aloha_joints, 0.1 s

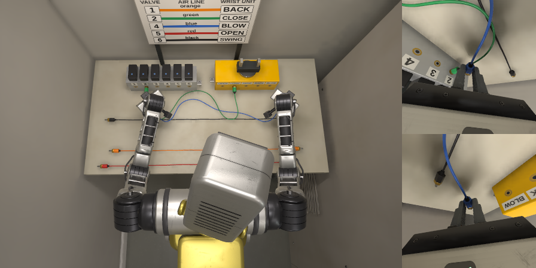R joints 20 18 -5 97 -2 -93 43, 514 -356 898, 39 -33 -86, 66 75 0, 17. L joints 22 10 -15 98 -9 -99 51, 512 264 898, 38 33 -87, -66 75 0, 17. Torso joints 480. Base. Camera 76 23 2001, 25 0 -97, 0 -100 0
[0.384, 0.182, -0.258, 1.706, -0.157, -1.720, 0.892, 0.16, 0.350, 0.320, -0.088, 1.685, -0.027, -1.620, 0.752, 0.15, 0.480, 0.000, 0.000, 0.000]

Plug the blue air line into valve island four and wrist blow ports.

[0.371, 0.193, -0.297, 1.749, -0.094, -1.687, 0.788, 0.00, 0.326, 0.342, -0.107, 1.731, 0.054, -1.587, 0.640, 0.00, 0.480, 0.000, 0.000, 0.000]
